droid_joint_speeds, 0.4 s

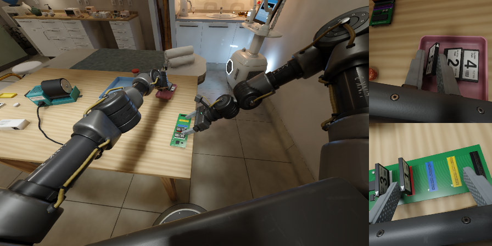R joints -65 145 34 124 3 -10 -85, 494 -106 882, 29 68 -67, 92 -39 0, 92. L joints 81 -18 -73 13 -29 -29 -124, 843 -39 890, 78 -10 -62, -41 -83 -38, 18. Torso joints 642. Base. Camera 123 -16 1335, 64 -14 -76, -21 -98 0

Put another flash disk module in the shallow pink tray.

[0.02, 0.00, 0.00, 0.01, -0.01, 0.00, 0.01, 0.17, 0.10, 0.33, -0.25, 0.85, -0.54, -0.21, 0.66, 0.83, -0.006, 0.000, 0.000, 0.000]
